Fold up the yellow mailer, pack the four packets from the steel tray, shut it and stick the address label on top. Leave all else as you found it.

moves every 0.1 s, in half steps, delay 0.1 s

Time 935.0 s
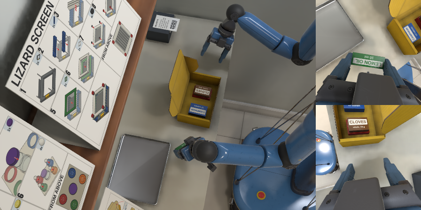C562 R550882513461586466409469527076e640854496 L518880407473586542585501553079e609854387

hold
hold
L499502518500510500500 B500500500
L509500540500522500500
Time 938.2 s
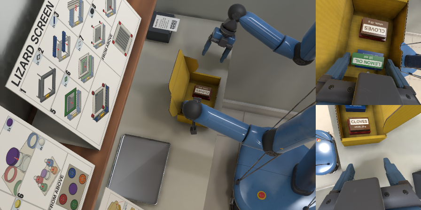C562 R550882513461586466409470527076e640854496 L532893458514587548596500472092e596851398

R501500497499500498500 L498434477504500498500
R496498482495500489500 L492438453510500498500
R491498465491500480500 L484448430516500497500
R487498451488498473500 L470458419522502499500
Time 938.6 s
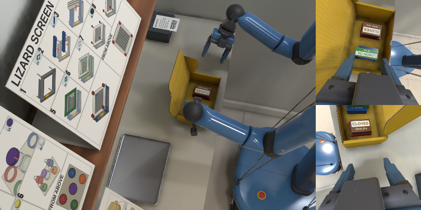C562 R549882509468587463406478528076e637854497 L530879448515583554596501472054e595851394

R486502445484498470500 L455464419526502504500
R486514445486500473500 L440466426526502508500
R487526451492500482500 L431468435524502509500
R493532470496500491500 L422474449521502502500
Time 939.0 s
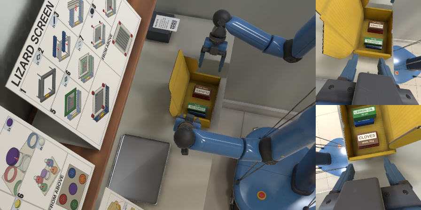C562 R546885497486588454404499528076e628852498 L517872431512571569595511472052e587849388

R500532489 L420486464519502494500
R501528497 L423500489514500487500
R500524500 L425512510511500482500
R501528502 L430516525511500482500
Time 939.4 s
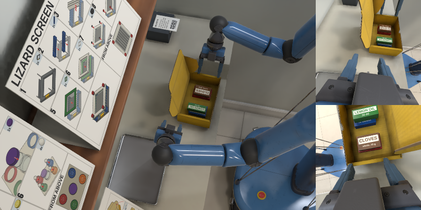C562 R546889495486587453404500528076e628852498 L500871427520560578596506471052e568839385

R501530502 L435516536511500486500
L445514544511500491500
L467510543508500494500
L484506538505498498500
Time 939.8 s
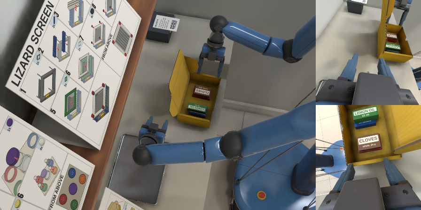C562 R546889495486586452404500528076e628852498 L490873435525551583596500471052e553825387

L493504523
hold
hold
hold
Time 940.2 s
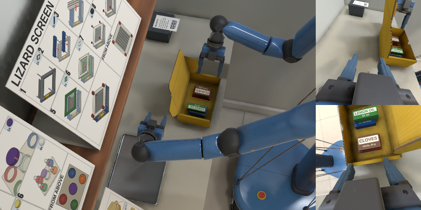C562 R546889495486586452404500528076e628852498 L490873437524550583596501472052e552825388

L495504504
hold
L494504505
L492506506
L492506506
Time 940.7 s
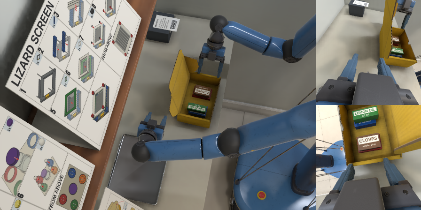C562 R546889495486586452404500528076e628852498 L489873438524550583596501472052e552825388

hold
hold
L498502505
L505500515
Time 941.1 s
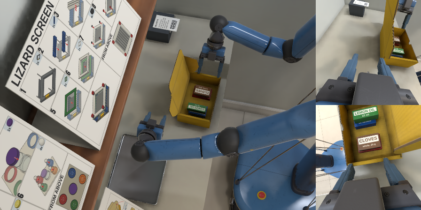C562 R546889495486586452404500528076e628852498 L489874438524550583596501472052e552825388

L515498524
L532498516498500496500
L542496505499500492500
L546494505498500490500
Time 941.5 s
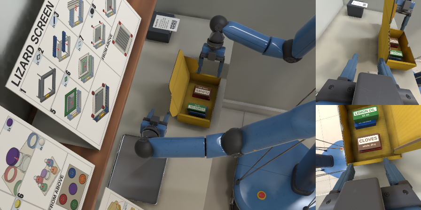C562 R546889495486586452404500528076e628852498 L495873441525550583596499472052e560833390

L548494514498500490500
L544496530498500490500
L539498544498502490500
L531500554497502488500
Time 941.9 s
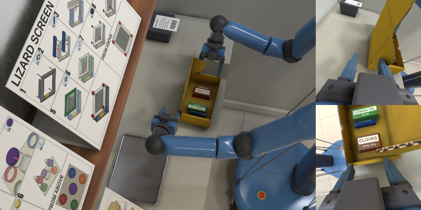C562 R546889496486587452404500528076e628852498 L506871445528550582596492473052e569839392

L521502561498500486474
L509506564499500487500
L502512567498498490460
R496528486 L499516555498496495460
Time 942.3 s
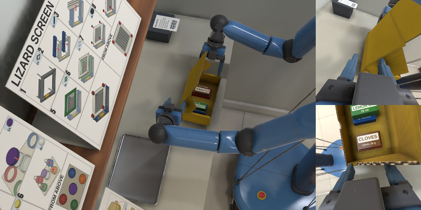C562 R547889497485588454405500531076e628852498 L510869454534549580594483471053e567838395

L502524543497496499460
L501526537496494502466
hold
hold
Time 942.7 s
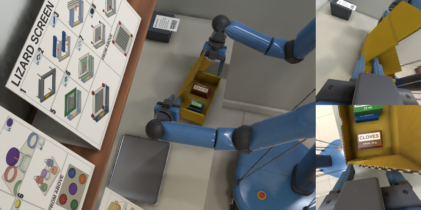C562 R546889497482588456406498533076e630852498 L509868456535548580594481470013e566837396

hold
hold
L508526533496498500519
hold
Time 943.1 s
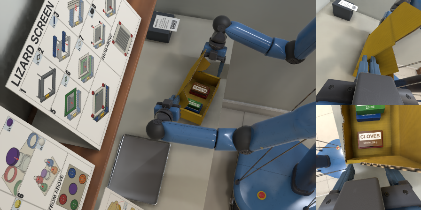C562 R546889497482588457406496533076e630853498 L509868456534548581594482472009e567837396

hold
hold
hold
hold
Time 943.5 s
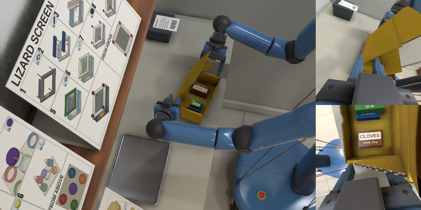C562 R547889498482588457406496533076e630853498 L509868456534548581594482471027e567837396

L510526526
L504526509
L498524486498498501500
L490518458499498507500
L484508439500498511513
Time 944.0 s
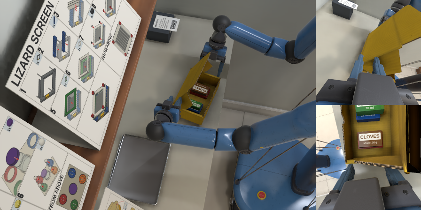C562 R546889497482587455405496531076e630853498 L508870453534548581594482471027e567838394

L488492444501498508500
R505526496500498489500 L499478463499498507500
L509468481496498515500
L516460491492498526500
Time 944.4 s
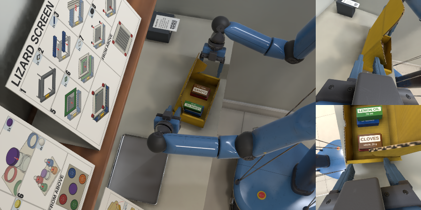C562 R546889496482587454404496529076e630852498 L508867442528551581596490473030e572841390

L517462499490498531500
L516468502492496532500
L513472505492496532500
L512474508491496533500
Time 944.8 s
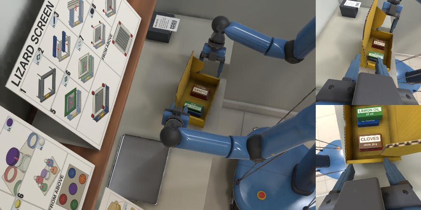C562 R546889496482587454404495529076e630852498 L512858441512562578596512476040e582847390

L511474510491496535500
L512474512491496533500
L513474514490496531500
L512474517488494532500
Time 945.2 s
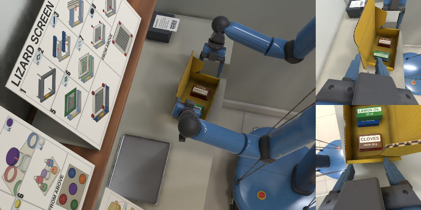C562 R546889496482587454404495529076e630852498 L516852443492568573591535477040e591850391

L508472523485492529500
L507472530481492526500
L504476538477490521500
L500480544472486517500
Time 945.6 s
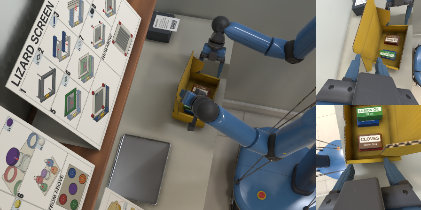C562 R546889496482587454404495529076e630852498 L519845449472573562583551477040e595851395

L496484550472484511500
L494486555472484506500
L492486561471482504500
L491484568472480506500
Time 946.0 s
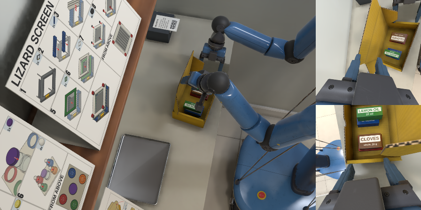C562 R546889496482587454404495529076e630852498 L519841460460582541581552475040e590848407

L488486580475480507500
L486492590478482505500
L486504585482488499500
L487516574484496494500
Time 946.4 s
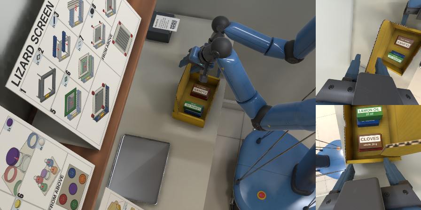C562 R546889496482587453404495529076e630852498 L518838478452586519583551477040e586839425

L488518556490498493500
L489512538
L491508519499502498500
hold
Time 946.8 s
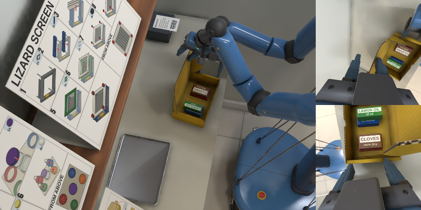C562 R546889496482587453404495528076e630852498 L516840489455588513585547475040e584835431

hold
hold
hold
L495502498
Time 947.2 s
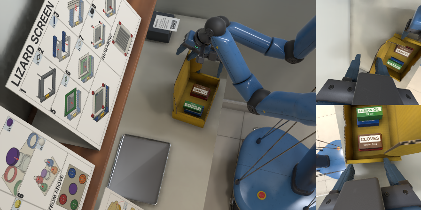C562 R546889496482587453404495528076e630852498 L516841489455588513585547475040e584835431

hold
L495502498
hold
hold
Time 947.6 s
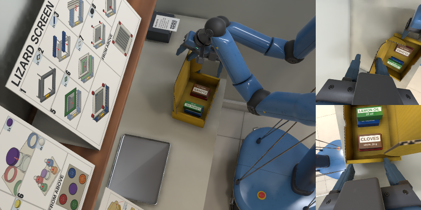C562 R546889496482587453404495528076e630852498 L516840488455588513585547475040e584835431

hold
L497486499506500504520
L497468493510500507500
L495460474513506505500
R505524498 L489460457518512501500
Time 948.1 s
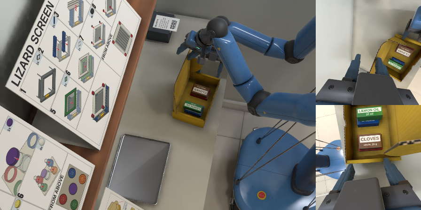C562 R546889496482587453404495528076e630852498 L517835487452586518583551477053e584837428

R505516498 L481474438520518495500
R504504498 L473490426522522490500
R504494498 L471498421524524489500
R504484498501502493500 L473502420524524489500
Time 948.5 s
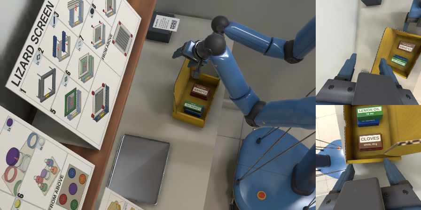C562 R546889496484587453404498529076e629852498 L512830472460583538581552473060e579841415

R501480497500510496500 L476508418524524489500
R500486496499518498500 L476514417525522487500
R501502497500514500500 L474524417522520481500
R500518500 L471534421521518478500
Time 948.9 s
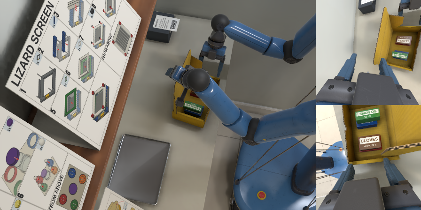C562 R546886495482587455407500537076e630853497 L506833454476577559581549468060e575842400

R498524501 L470542428519514474500
R498524501 L472550438518512472500
R501520502 L476562452520512476500
R501528502 L475576465523512479500
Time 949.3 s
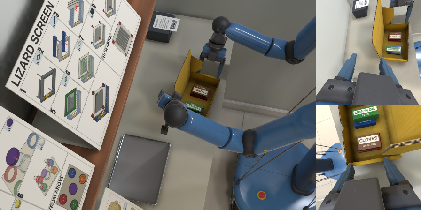C562 R546889495481587455407500538077e631853497 L500843438498569572586538465060e571840390

L475590478524510480500
L476596491520510482500
L480586500517508484500
L485572507513506485500
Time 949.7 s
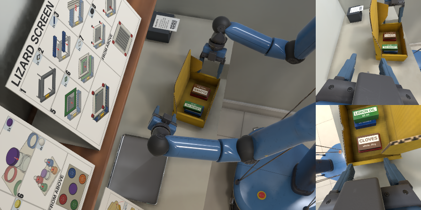C562 R546889495481586453407500538077e631853497 L496862434515554583588531464060e566837386

R501528502 L495548513508504488500
L502526519502502490500
L502512514
hold
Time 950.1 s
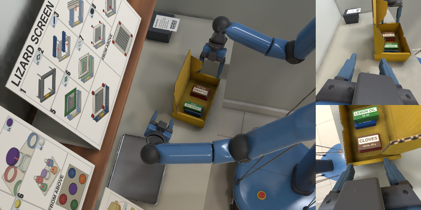C562 R546889495481586453407500538077e630853497 L496870436521548585589526463060e563835387

hold
hold
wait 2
L495504504
L496502506
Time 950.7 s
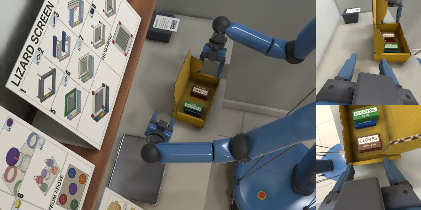C562 R546889495481586453407500538077e630853497 L496870436521548585589526463060e563835387

hold
hold
hold
L499504513498500496500
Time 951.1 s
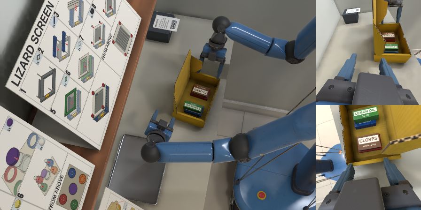C562 R546889495481586453407500538077e630853497 L496870437521548585589526463060e563835387

L502504523497500493500
L504504529497500493500
L506502528497502493500
L513502523497502493500
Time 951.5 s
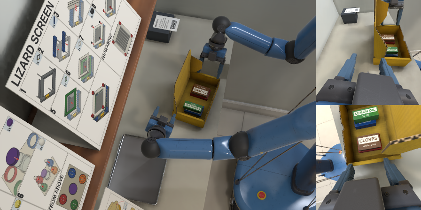C562 R546889495481586453407500538077e630853497 L498871442524549584590520462060e563835390

L516504517
L521504517500500496500
L520504520499498494500
L518504525497498493500
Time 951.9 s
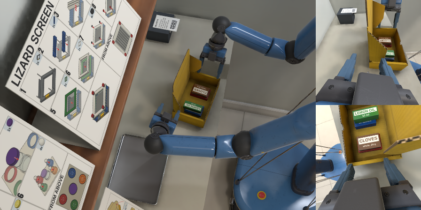C562 R546889495481586453407500538077e630853497 L503871445526549583591516462060e567838391

L515504528497500493500
L513504529497500493500
L509504531496500491484
L509504535496500491500
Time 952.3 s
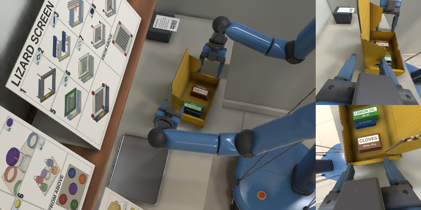C562 R546889495481586453407500538077e630853497 L507871450529550582592510461060e569839393

L512502541497500493466
L509502549496498491500
L502502554496498491500
L499506538
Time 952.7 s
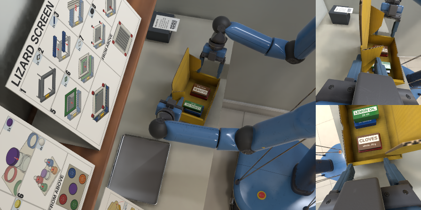C562 R546889496481587454408500539076e631853497 L509869459531550581592504462027e568838397

L504514524498502496490
L506514517499502498483
L506514517
L506514517497502499497
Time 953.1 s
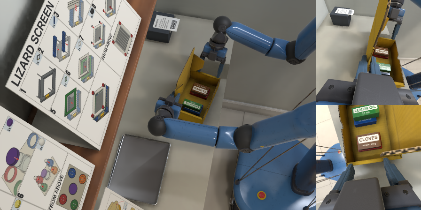C562 R546889496480587455408499539076e631853497 L510870461532549581592503462010e568838398

hold
hold
hold
hold
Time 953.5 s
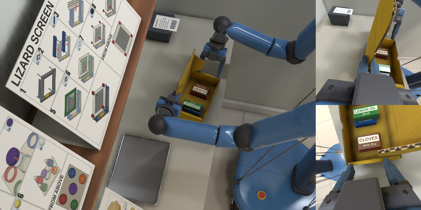C562 R546889496480587455408499539076e631853497 L510870461533550580592503461009e568838398

L495502502
L495502502500500500504
hold
hold
L496502502500500500500
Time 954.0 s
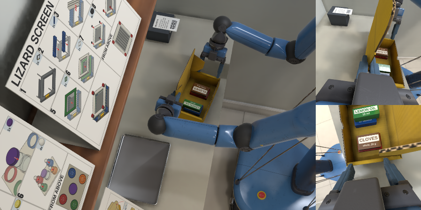C562 R546889496480587454408499539076e631853497 L510870461533550580592503460009e568838398

L495502502500500500504
L494502501500500500496
hold
hold
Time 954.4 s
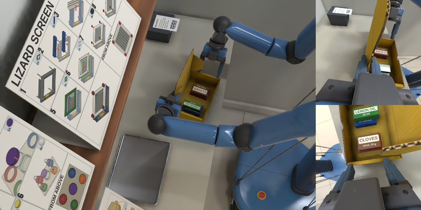C562 R546889496480587454408499539076e631853497 L510870461533550580591503460013e568838398

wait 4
L496502502500500500519
hold
hold
hold
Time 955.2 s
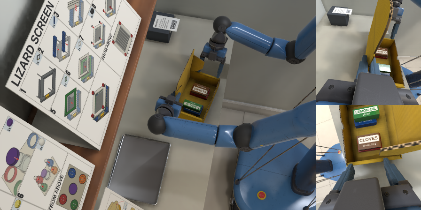C562 R546889496480587454408499538076e631853497 L510870461533550580591504460010e568838398

hold
hold
L495504502
L490506492499498498500
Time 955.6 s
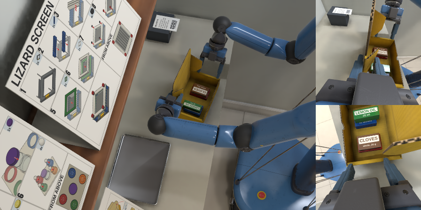C562 R546889496480586454408499538076e631853497 L510870461533550580591504460028e568838398

L484510474499496498500
L478508451501498502500
L471506432503498507512
L476494441503498507500
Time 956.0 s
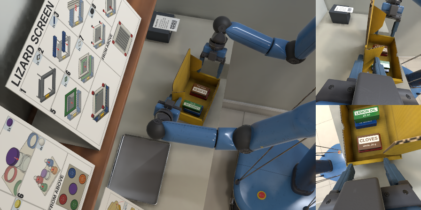C562 R546889496480586454408499538076e631853497 L507871452531550581592505461028e567838393

L489482461500500504500
L499468478496498511500
L507456486494496520500
L512452492491494528500
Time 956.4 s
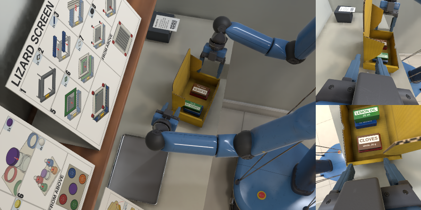C562 R546889496480586454408499538076e631853497 L506865444525553581592512463040e571841391

L513456499490494531500
L512462503492494532500
L510464508492492532500
L512464512490492531500
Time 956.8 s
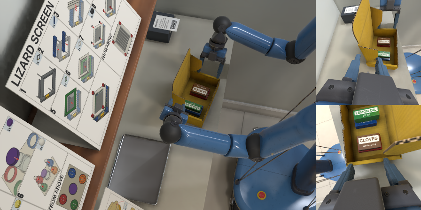C562 R546889496480586454408499538076e631853497 L509854443507563578588533466040e581846391

L511464515487492530500
L513464518485490529500
L513466525482490528500
L515470533479488522500
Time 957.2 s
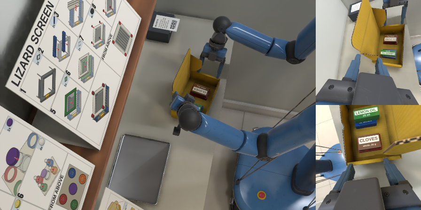C562 R546889496480586454408499538076e631853497 L513846446485570570581549468040e588849394

L514472542475486518500
L514476551473484514500
L515478557475482513500
L515478561475480513500
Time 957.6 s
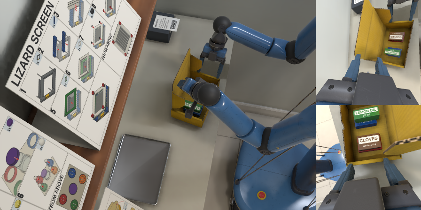C562 R546889496480586454408499538076e631853497 L518839456467578553577554467040e589848402

L514476564476478515500
L514480575480480514500
L514490586483482510500
L510504585485486505500
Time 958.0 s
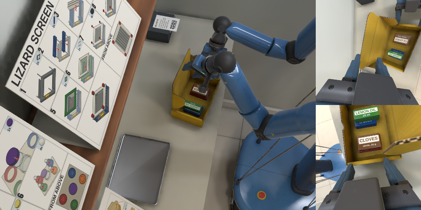C562 R546889496480586454408499538076e631853497 L522834471452581533576557470040e590845417

L505518579488492497500
L501522561486498489500
L499522538484500485500
L497516519489500490500
